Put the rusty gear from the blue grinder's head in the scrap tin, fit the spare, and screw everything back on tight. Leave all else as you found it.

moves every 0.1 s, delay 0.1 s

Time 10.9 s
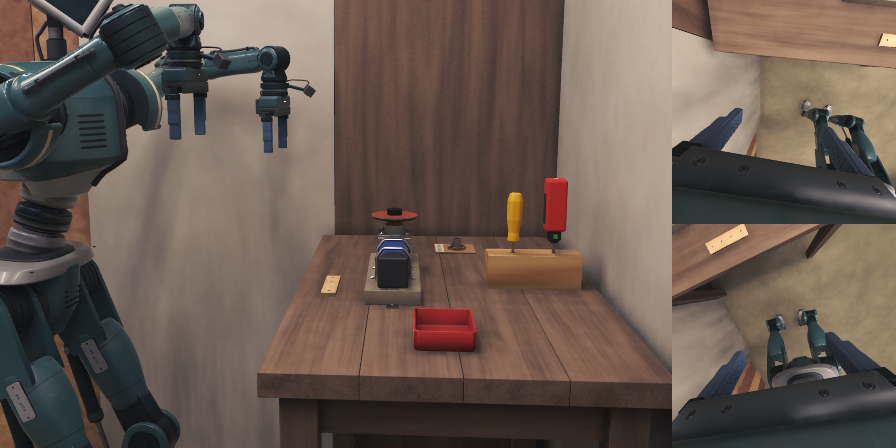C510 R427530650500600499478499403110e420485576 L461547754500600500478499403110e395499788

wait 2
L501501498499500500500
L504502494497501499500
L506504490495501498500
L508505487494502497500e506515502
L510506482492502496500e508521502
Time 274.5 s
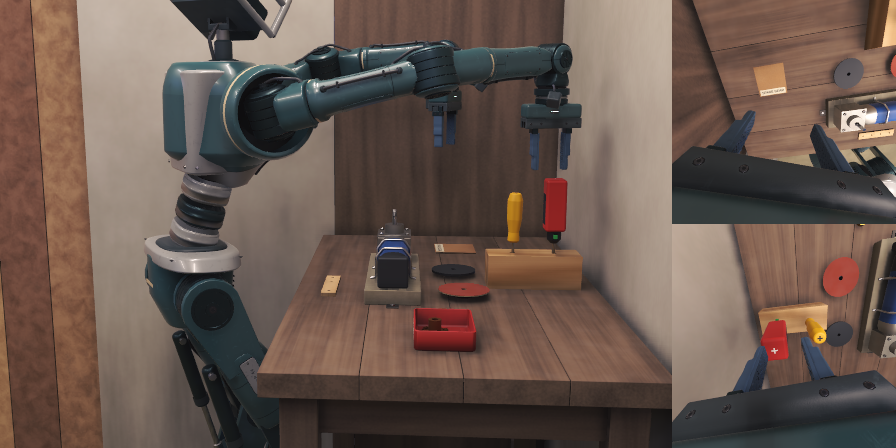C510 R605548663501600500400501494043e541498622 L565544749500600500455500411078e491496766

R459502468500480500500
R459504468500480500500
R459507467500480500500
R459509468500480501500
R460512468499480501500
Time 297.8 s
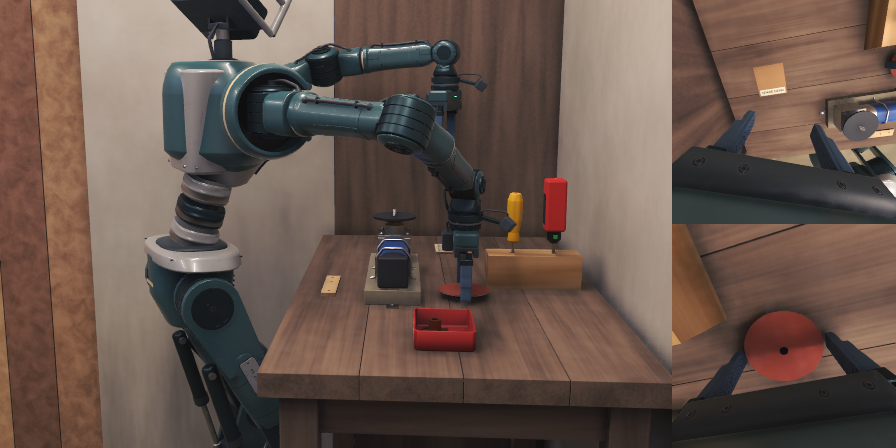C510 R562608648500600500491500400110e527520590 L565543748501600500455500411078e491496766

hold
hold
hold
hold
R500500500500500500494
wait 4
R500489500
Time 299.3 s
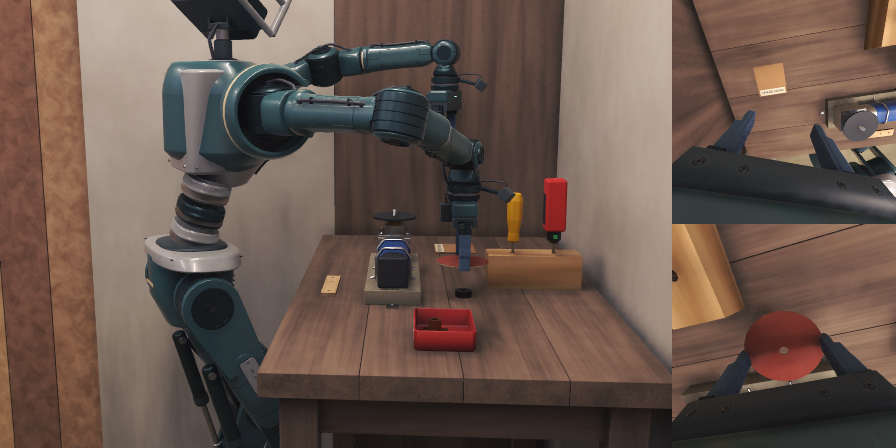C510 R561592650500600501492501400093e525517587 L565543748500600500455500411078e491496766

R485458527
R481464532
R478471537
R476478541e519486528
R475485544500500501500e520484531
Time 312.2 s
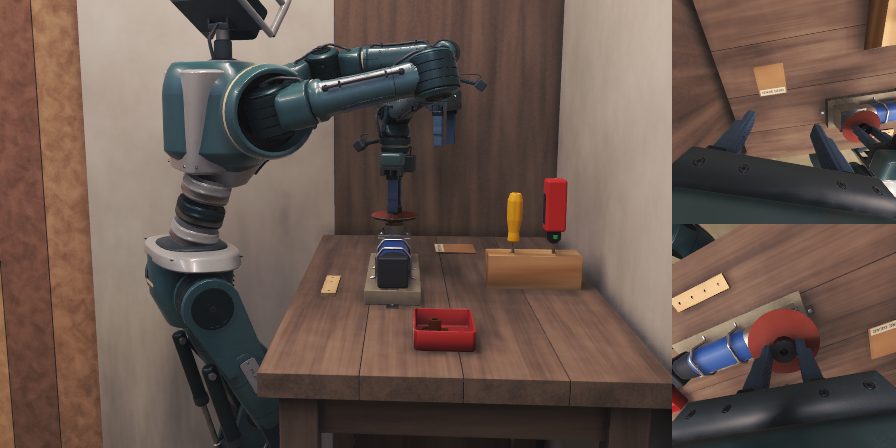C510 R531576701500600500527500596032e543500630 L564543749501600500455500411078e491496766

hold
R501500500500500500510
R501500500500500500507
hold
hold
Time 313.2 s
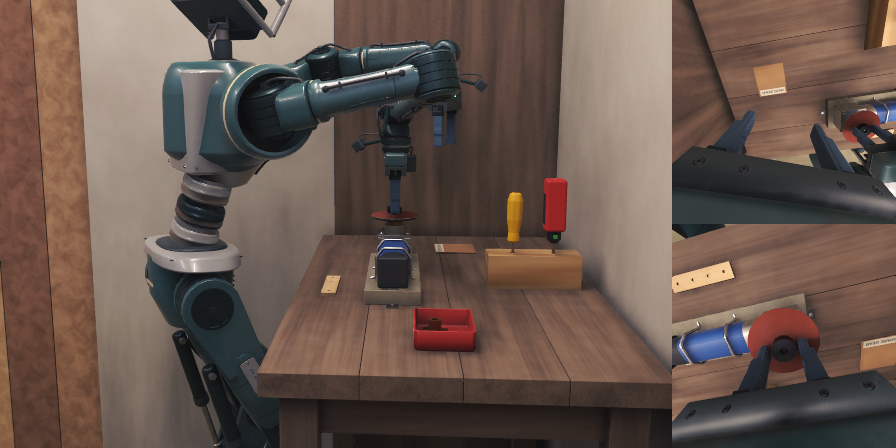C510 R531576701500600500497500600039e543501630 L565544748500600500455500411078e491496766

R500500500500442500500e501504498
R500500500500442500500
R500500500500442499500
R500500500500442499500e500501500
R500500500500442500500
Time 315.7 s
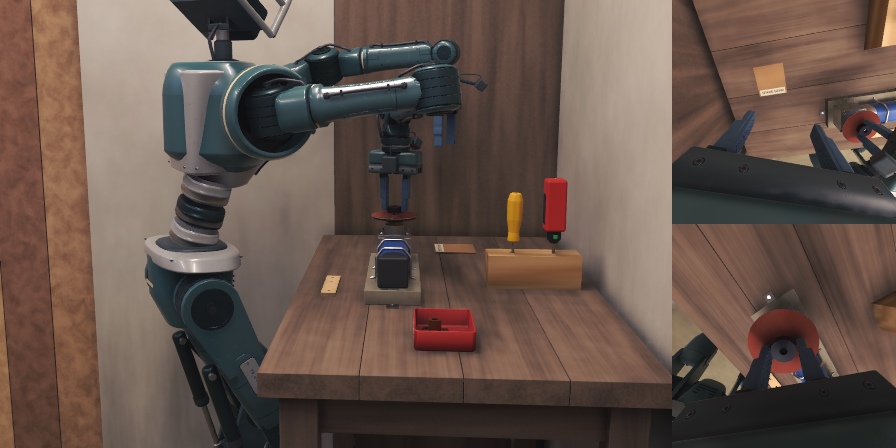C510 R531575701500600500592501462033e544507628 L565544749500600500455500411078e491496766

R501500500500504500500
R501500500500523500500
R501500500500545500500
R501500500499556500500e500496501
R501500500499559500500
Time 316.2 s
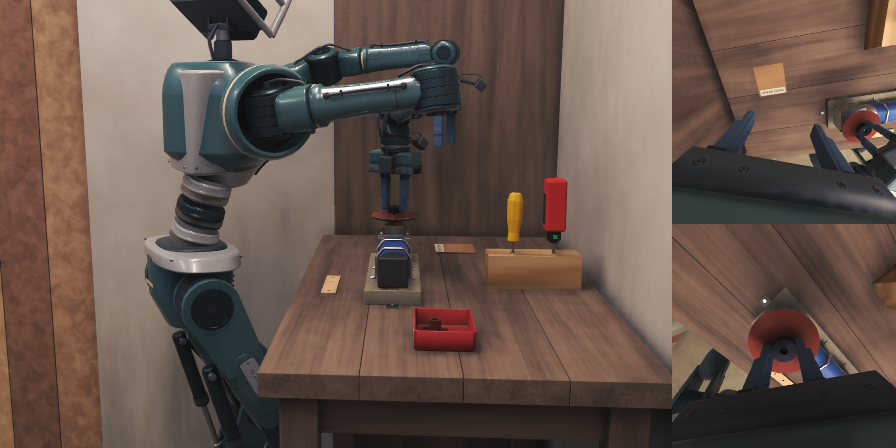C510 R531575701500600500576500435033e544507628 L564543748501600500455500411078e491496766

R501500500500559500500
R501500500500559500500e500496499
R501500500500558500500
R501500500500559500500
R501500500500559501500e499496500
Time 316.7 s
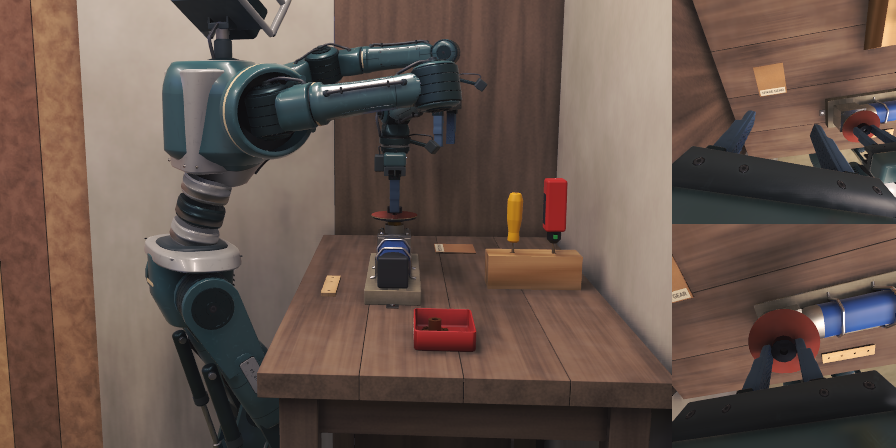C510 R531576701500600500482500402033e544505629 L564543749501600500455500411078e491496767

R501500500500559501500
R501500500500558500500
R501500500500559500500
R501500500500559501500e499494502
R501500500500558501500
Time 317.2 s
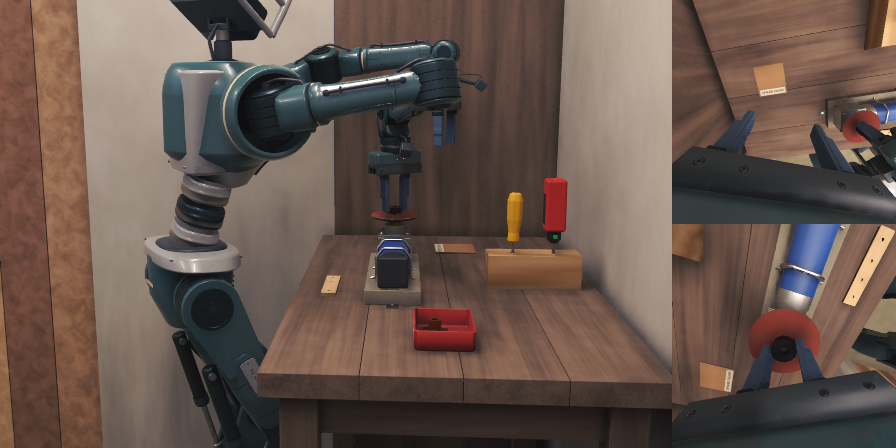C510 R531576701500600500405500467033e544504629 L565543748501600500455500411078e491496766

R501500500500558501500
R500500500500558501500
R500500500500558501500
R500500500500558501500e499495501
R500500500501559501500
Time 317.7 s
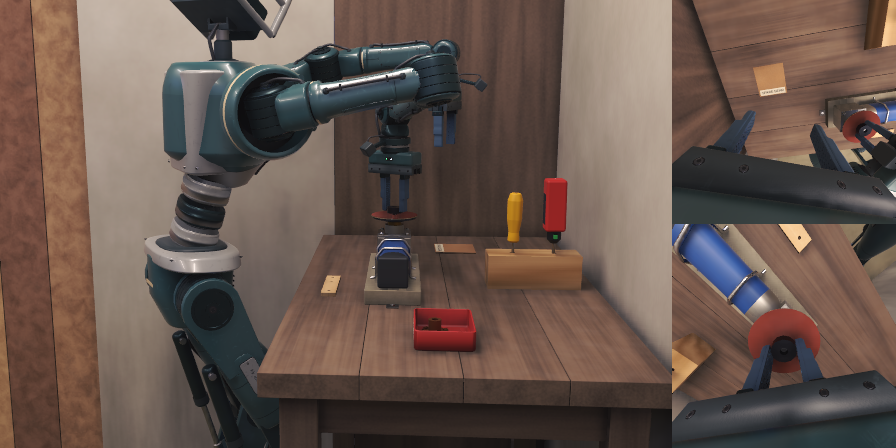C510 R531576701501600500424501565033e544502630 L565543748501600500455500411078e491496766

R500500500501559501500
R500500500501559501500
R500500500501554500500
R500500500500535500500
hold
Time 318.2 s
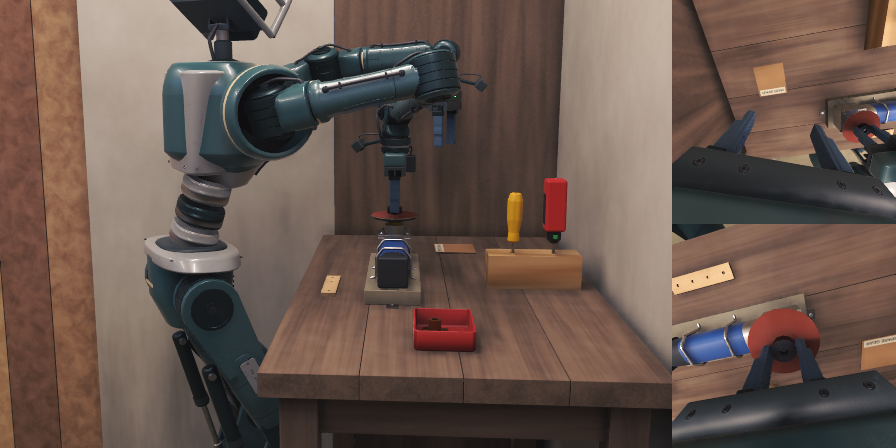C510 R531576701500600500517500599032e543501630 L565543749500600500455500411078e491496766

hold
hold
R500500500500500500510
R500500500501500500507e499496500
Re499496500
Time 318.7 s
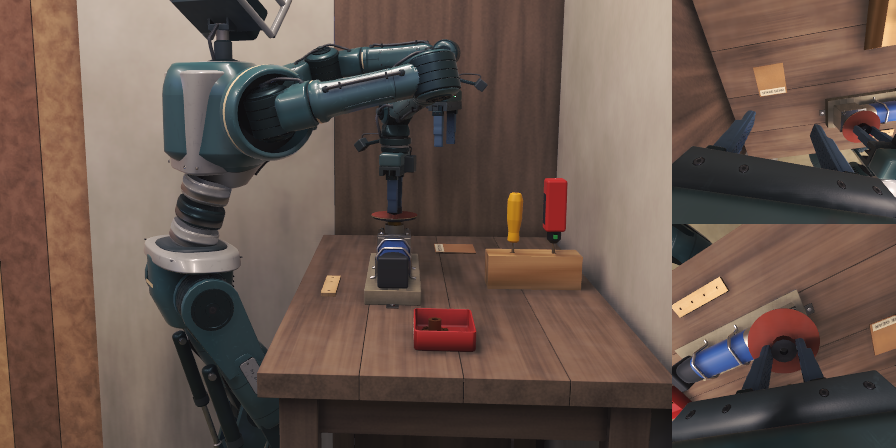C510 R531576701500600500529500596038e543501630 L565543748501600500455500411078e491496766

R500500500500500500500
R500500500500487500500
R500500500500465500500
R500500499500449499500
R501500500500443499500
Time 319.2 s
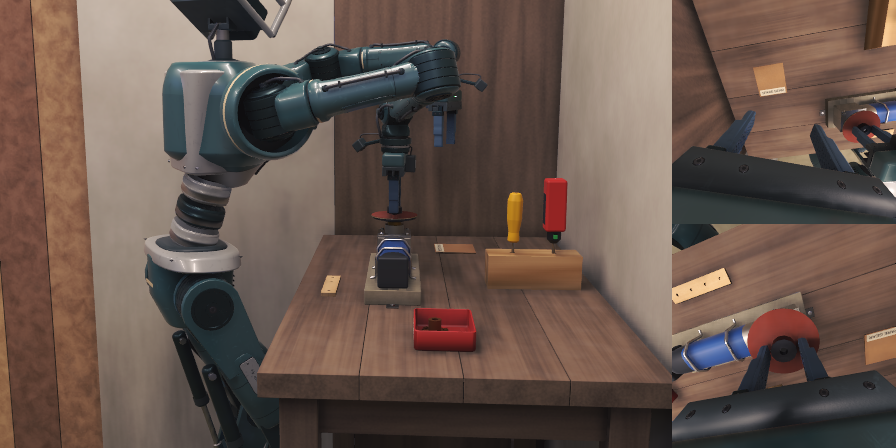C510 R531576701500600500516500599039e543500630 L565544749500600500455500411078e491496766

R500500500500442500500e500501500
R500500500500442500500
R500500500500442499500
R500500500500442499500
R500500500500441499500
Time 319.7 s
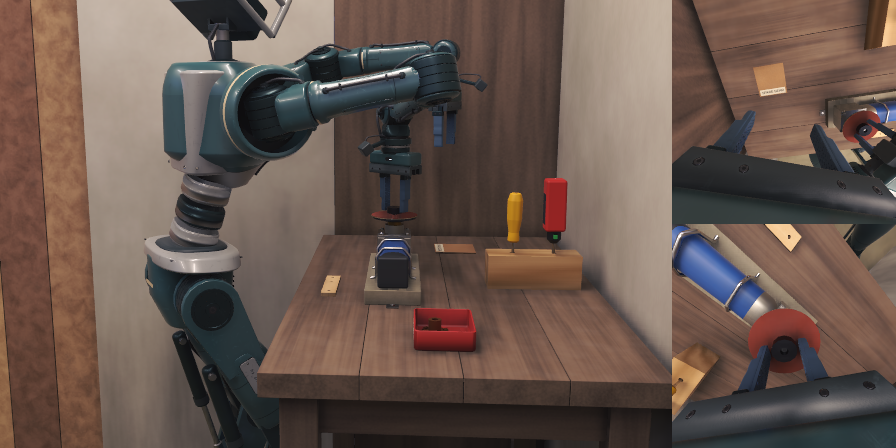C510 R531576701500600500418500557039e543502629 L565544749500600500455500411078e491496766

R500500500500442500500e500501501
R500500500500442500500
R500500500500441500500
R500501500500442500500
R501500500500442499500e500501501
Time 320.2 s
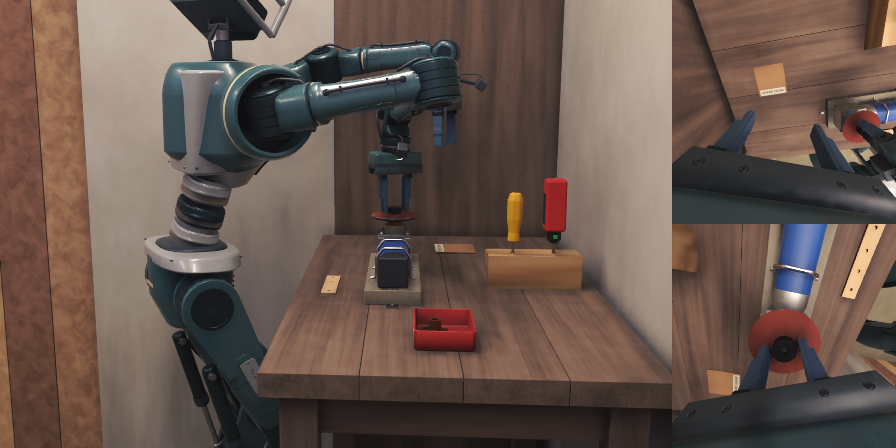C510 R531576701500600500406500467039e544504629 L565543749501600500455500411078e491496766

R500500500500442499500
R499500500500441500500
R500500500500441500500
R501500500500442500500e500500500
R500500500500442499500
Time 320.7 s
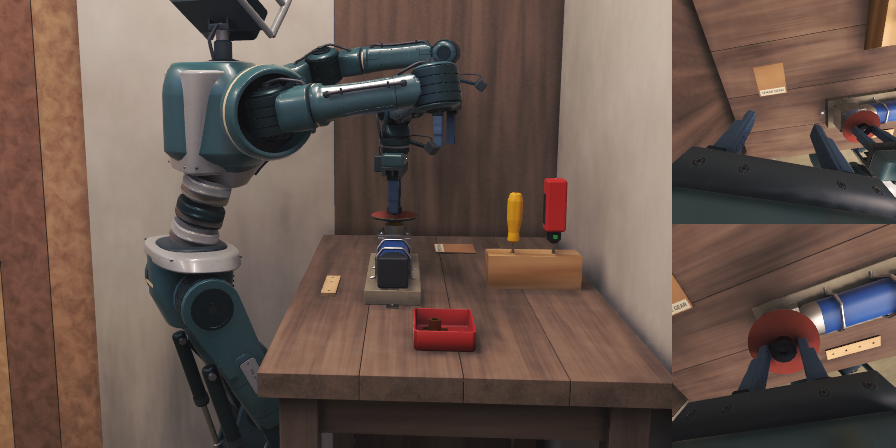C510 R531576701500600500482500402039e544506629 L565543748501600500455500411078e491496766

R500500500500443499500
R500500500500442500500
R500500500500442500500
R500500500500454500500e500500500
R500500500500476499500
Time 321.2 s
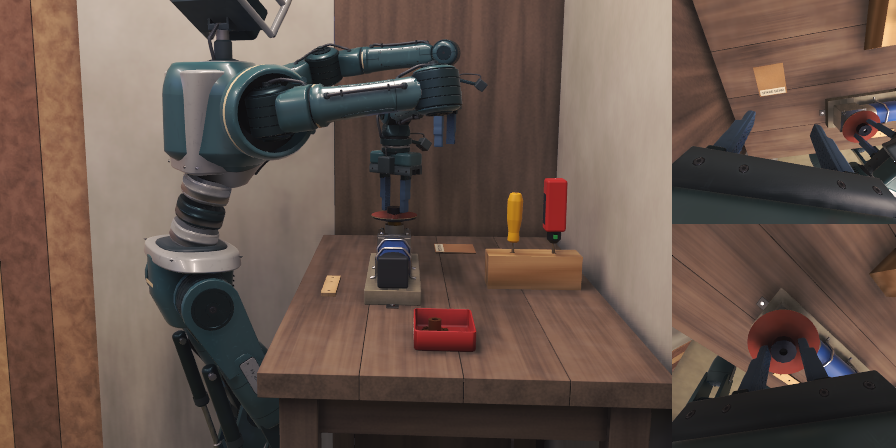C510 R531576701500600500576500435039e544507628 L565544748500600500455500411078e491496766

hold
hold
R500500500500501500483
hold
hold
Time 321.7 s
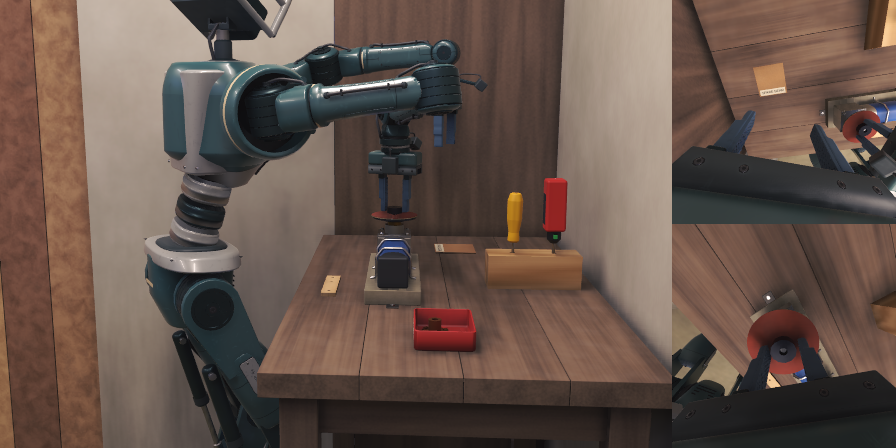C510 R531576701500600500592500461035e544507629 L565544748500600500455500411078e491496766

hold
R500500500500512500500
R500500500500535501500
R500500500500552501500
R500500500500557501500e500497499
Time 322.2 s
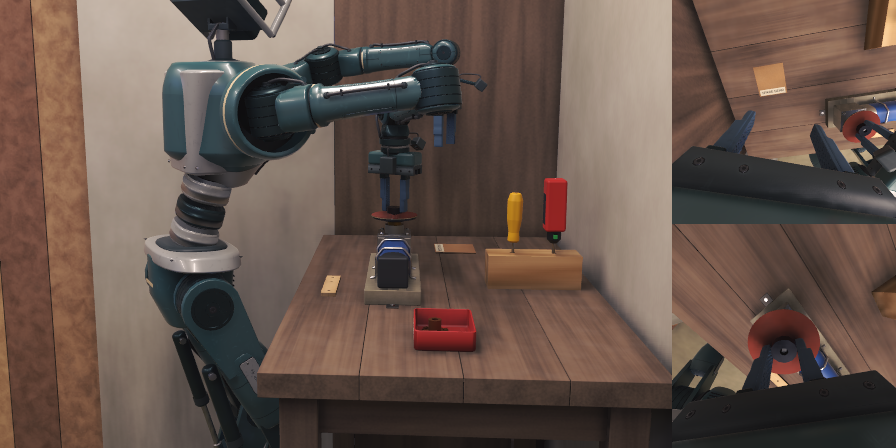C510 R531576701500600500581500442033e544507629 L565543749501600500455500411078e491496766

R500500500500557501500
R500500500500558501500
R500500500500558501500e499496500
R500500500501558501500
R500500500501558500500
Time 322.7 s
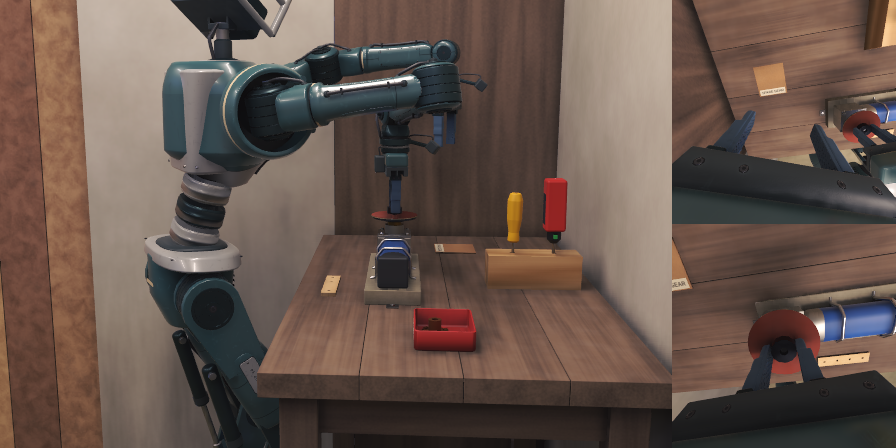C510 R531576701500600500491500400033e544505629 L565544749500600500455500411078e491496766

R500500500500559500500
R500500500500558500500e500496500
R500500500500558500500
R501500500500558500500
R501500500500559500500e500498499
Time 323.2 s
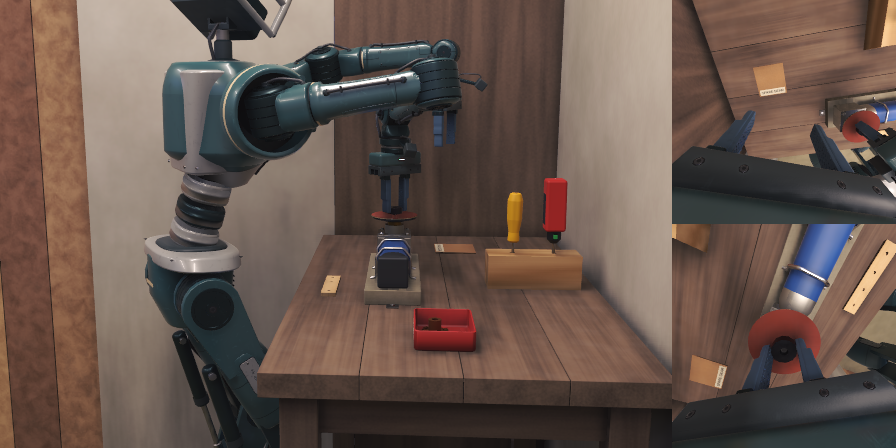C510 R531576701500600500415500448033e544504629 L565543748501600500455500411078e491496766

R501500500500559500500
R500500500501558501500e499496499
R501500500501558501500
R501500500500559501500
R501500500500559501500e499495501
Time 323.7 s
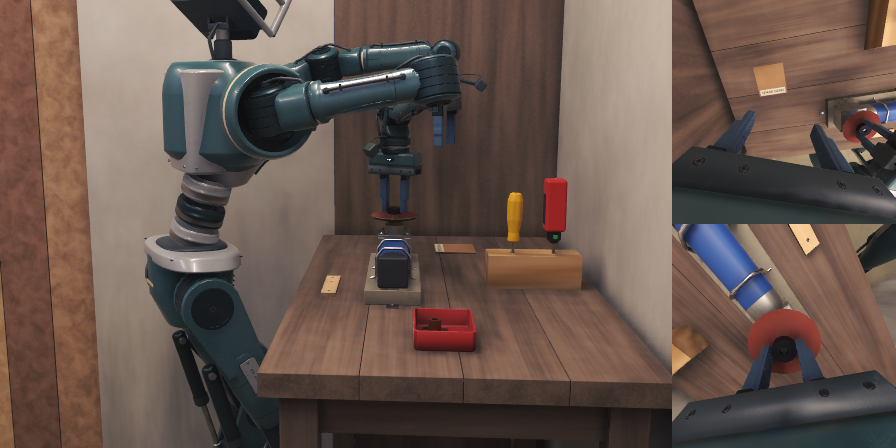C510 R531576701500600500418500557033e544503629 L564544749501600500455500411078e491496766

R501500500500559501500
R501500500500558500500
R501500500500558500500
R501500500500546500500
R501500500500524500500
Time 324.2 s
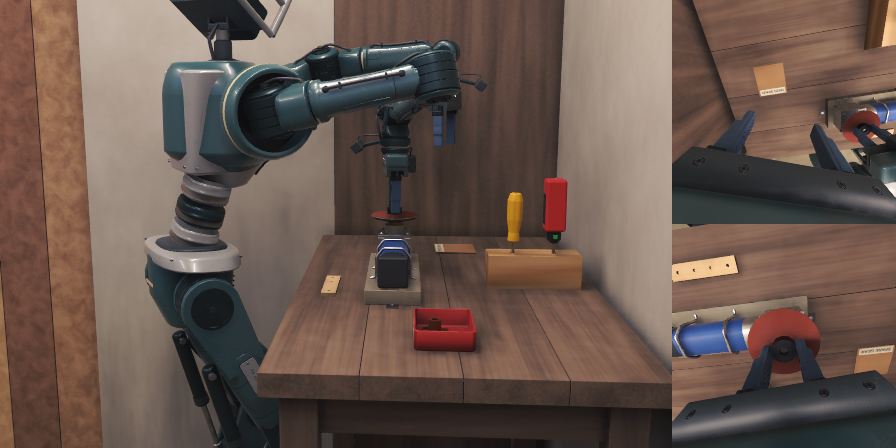C510 R531576701500600500508500600033e543501630 L565543749501600500455500411078e491496766

hold
hold
R501500500501500500510
R501500500501500500506
hold
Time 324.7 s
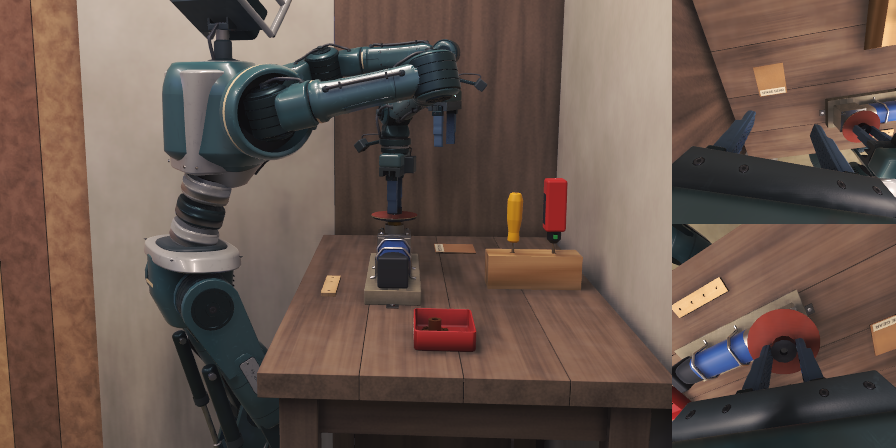C510 R531576701500600500529500596036e543501630 L565543749501600500455500411078e491496766

hold
R499500500499496500500
R500500500499476500500e500498501
R500500500500455500500
R500500500500444500500
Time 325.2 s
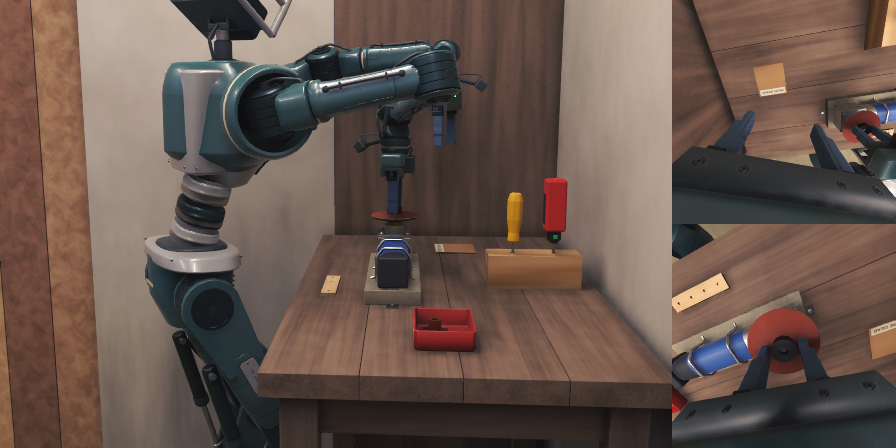C510 R531576701500600500516500599039e543501630 L565544748500600500455500411078e491496766

R499500500500442499500
R500500500501442499500e500501499
R500500500500441500500
R500500500500442500500
R500500500500442500500
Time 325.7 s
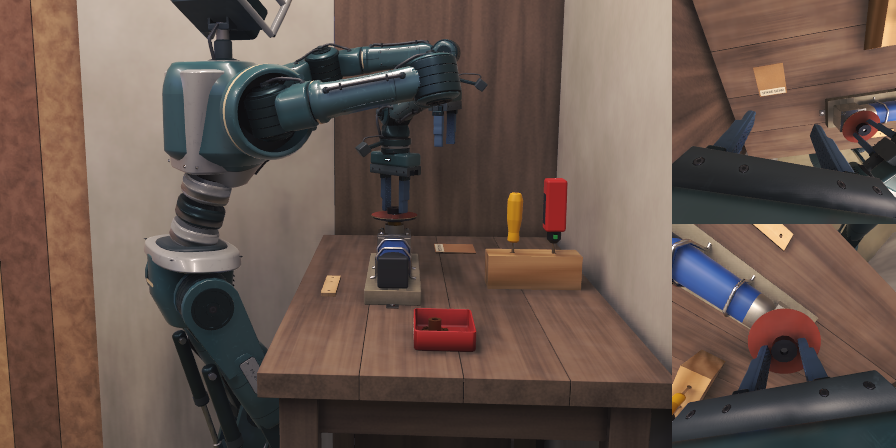C510 R531576701500600500424500565039e544502630 L565543748501600500455500411078e491496766

R500500499500442499500e500502499
R500500500500442499500
R500500500500442500500
R501500500500442500500
R501500500500442500500e500500500
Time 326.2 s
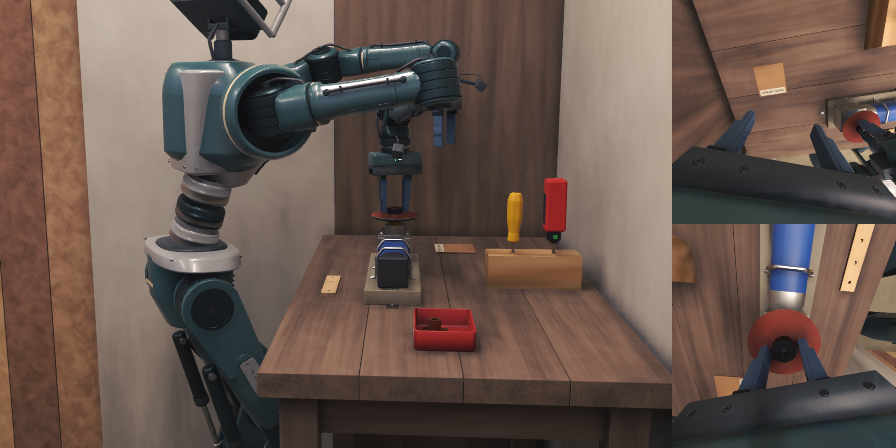C510 R531576701500600500406500467039e544504629 L565544749500600500455500411078e491496766

R500500500500441500500
R500499500500442499500
R500500500500442499500
R500500500500442500500e500501500
R500500500500442500500
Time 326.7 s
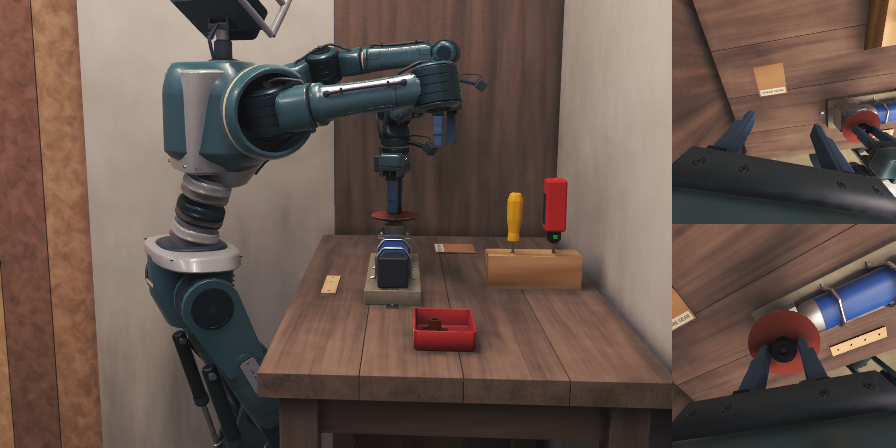C510 R531576701500600500481500402039e544506629 L565543748501600500455500411078e491496766

R500500500500442500500
R500500500500441499500
R500500500500442499500e500501500
R499500500500446500500
R500500500500465500500
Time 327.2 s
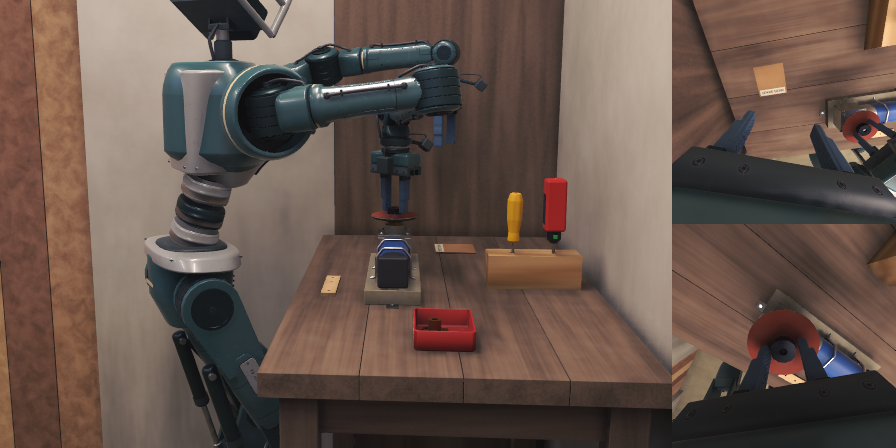C510 R531576701500600500576500435039e544507628 L565544748500600500455500411078e491496766

hold
hold
R500500500500500500483
hold
R500500500
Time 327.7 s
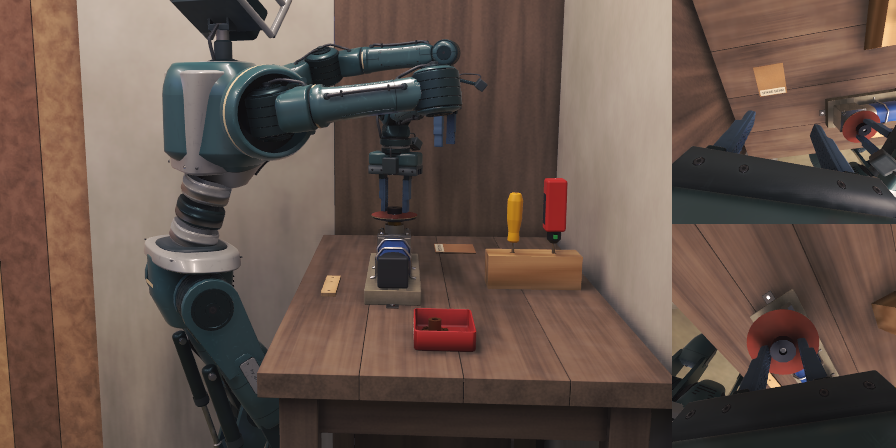C510 R531576701500600500592500461035e544507628 L565543748501600500455500411078e491496766

hold
R501500500500504500500
R501500500499524500500
R501500500499545500500e500496502
R501500500500556500500
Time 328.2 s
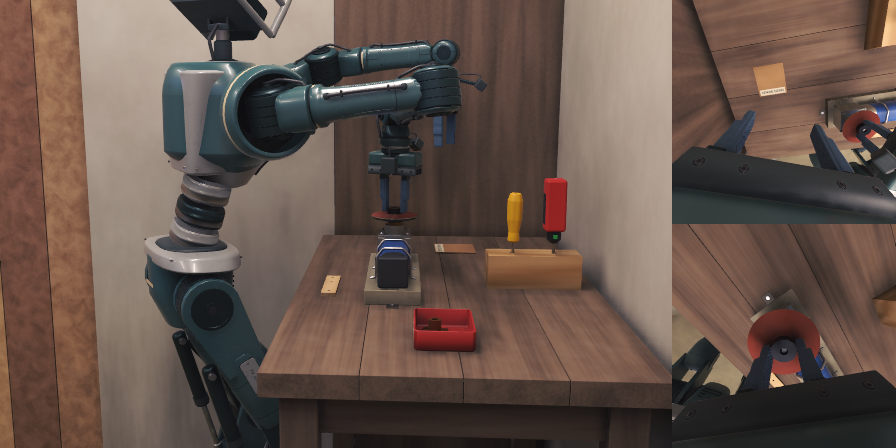C510 R531576701500600500587500450033e544507628 L564543748501600500455500411078e491496766

R501500500500558500500
R501500500500558500500e500497499
R501500500500559500500
R501500500500559500500
R501500500500559501500e499495501
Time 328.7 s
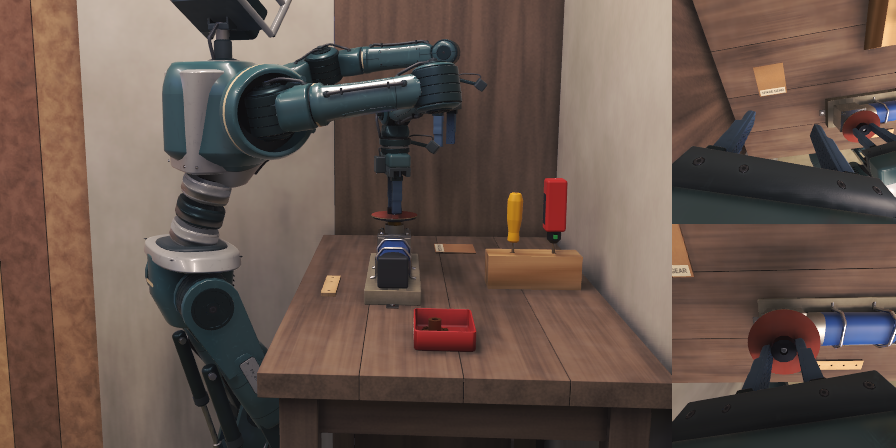C510 R531576701500600500503500400033e544506629 L564543749501600500455500411078e491496766

R501500500500558501500
R501500500500559500500
R501500500500559500500
R501500500500559500500
R501500500500558500500e500497500
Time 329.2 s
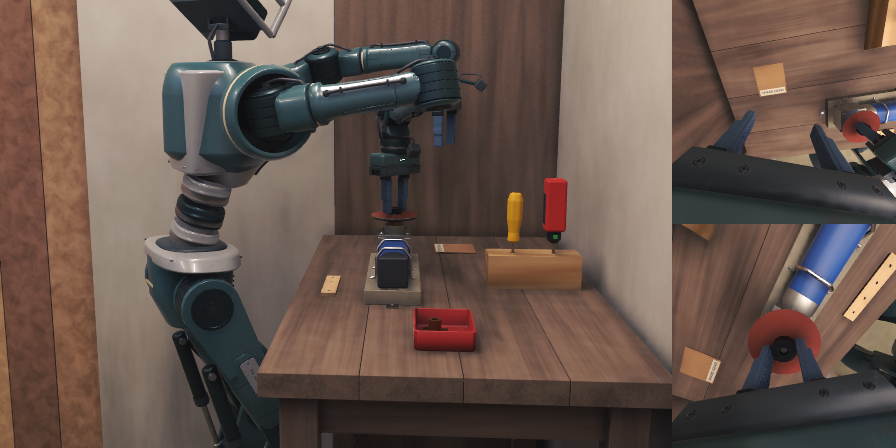C510 R531576701500600500414500448033e544505629 L565543748501600500455500411078e491496766

R501500500500558501500
R501500500500559501500e499494501
R501500500500559501500
R500500500500558501500
R500500500500558501500
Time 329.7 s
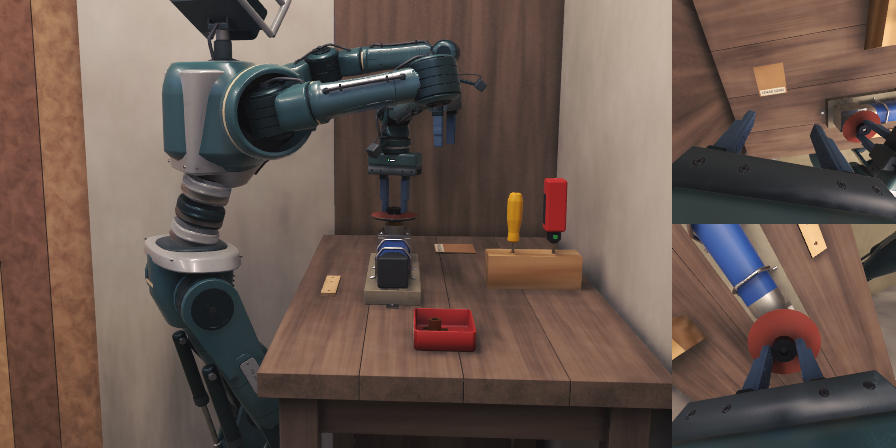C510 R531576701500600500413500549033e544503630 L564544749501600500455500411078e491496766

R500500500501558501500
R500500500501558501500e499495499
R500500500501558501500
R500500500501554500500
R500500500501535500500
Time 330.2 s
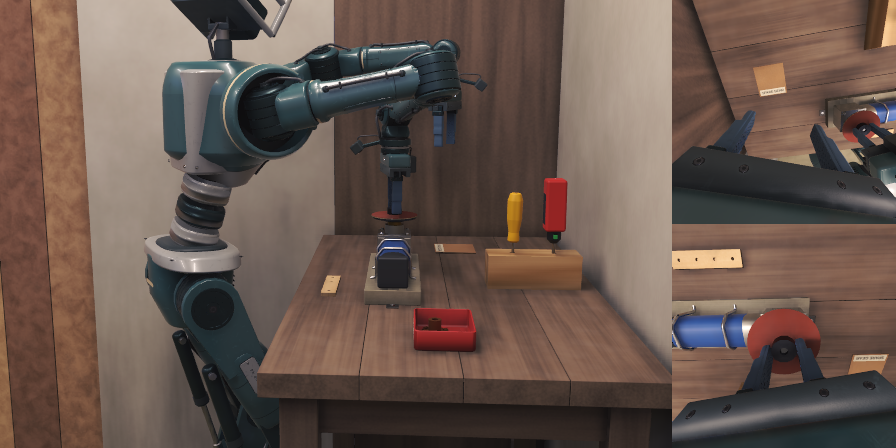C510 R531576701500600500488500599033e543501630 L565543748501600500455500411078e491496766

R500500500501514500500
hold
hold
R500500500501499500510
R500500500501499500506
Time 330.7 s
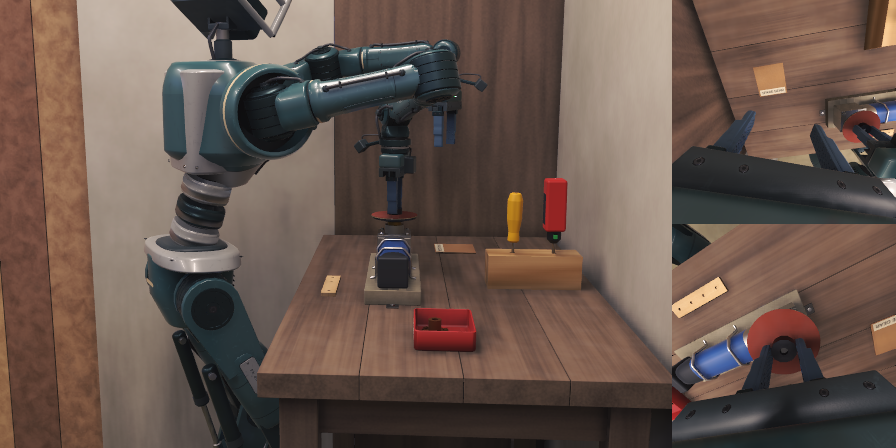C510 R531576701500600500529500596033e543501630 L565544749500600500455500411078e491496766

hold
R500500500500500500500
R500500500500497500500
R500500500500477500500
R500500500500455500500e500501499
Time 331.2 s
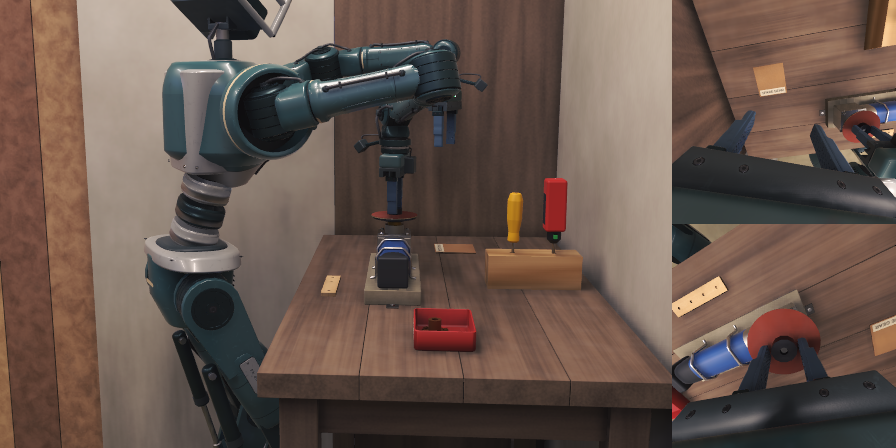C510 R531576701500600500527500596039e543501630 L565544749500600500455500411078e491496766

R501500500500444500500
R500500500500442499500
R500500500500442499500
R500500500500442500500e500500501
R500500500500442500500
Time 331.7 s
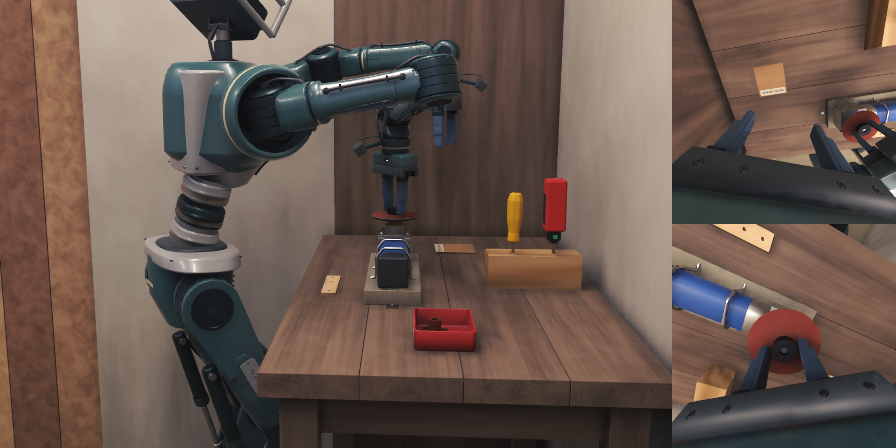C510 R531576701500600500439500580039e544503629 L565543748501600500455500411078e491496766

R500500500500442500500
R500500500500442500500
R500500500500442499500
R500500500500442499500e500500500
R500500500500442500500
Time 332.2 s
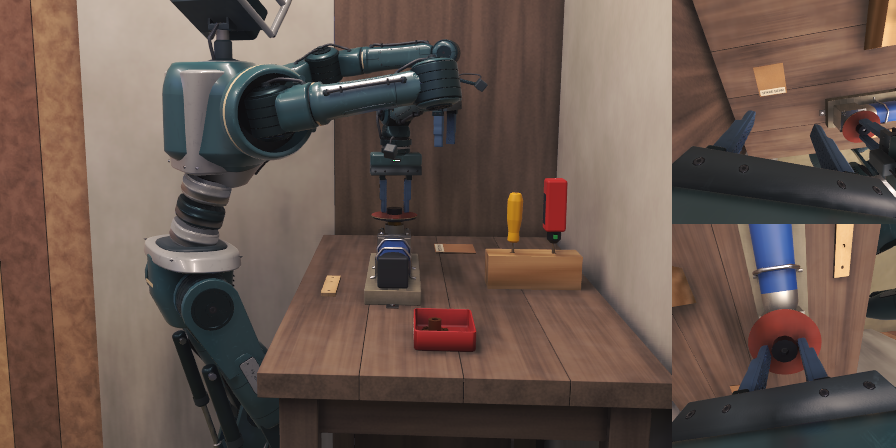C510 R531576701500600500401500487039e544504629 L565544748500600500455500411078e491496766

R500500500500442500500
R500500500500442500500
R500500500500441500500e500500500
R501500500500441499500
R500500500500442499500
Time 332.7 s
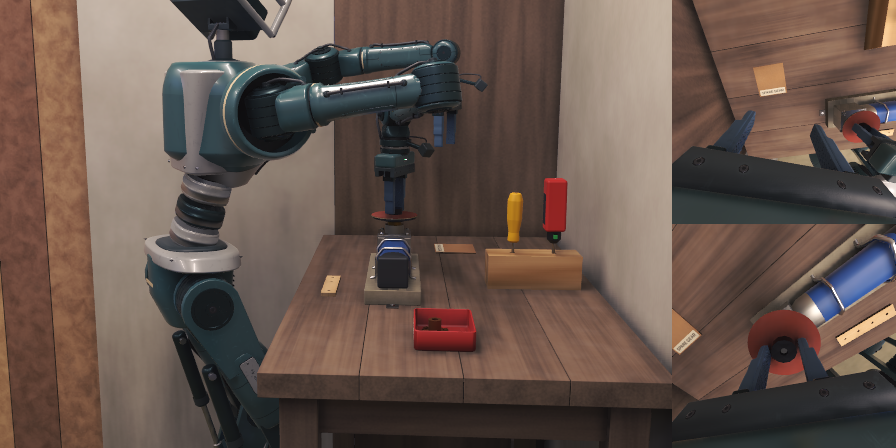C510 R531576701500600500452500412039e544505629 L565544748500600500455500411078e491496766

R500500499500442500500
R500500500500441500500
R500500500500441500500e500500500
R499500500500442499500
R500500500500446499500
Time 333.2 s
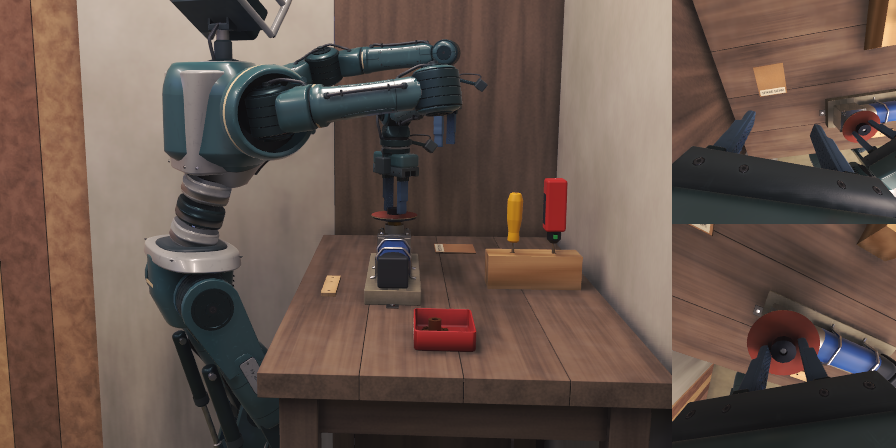C510 R531576701500600500561500421039e544507629 L565543748500600500455500411078e491496766

R500500500500465500500
R501500500500487500500
hold
R500500500500500500483
hold
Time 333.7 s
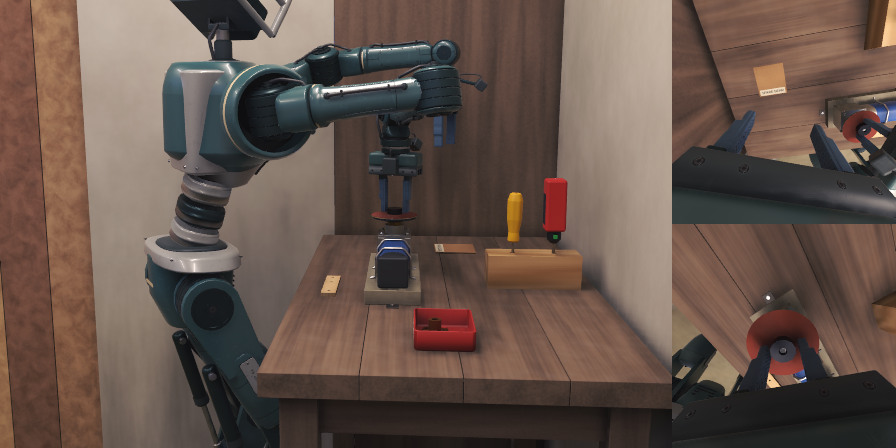C510 R531576701500600500592500461039e544507628 L565544748500600500455500411078e491496766

hold
hold
R501500500500504500500
R501500500500523500500
R501500500500545500500e500497500
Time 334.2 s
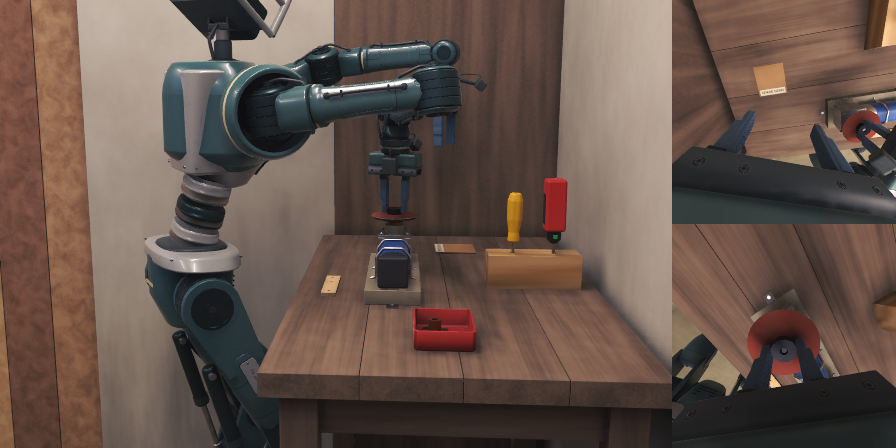C510 R531576701500600500592500460033e544508628 L564543749501600500455500411078e491496766

R501500500500557500500
R501500500500558501500
R501500500500559501500e499495502
R501500500500559501500
R501500500500560500500
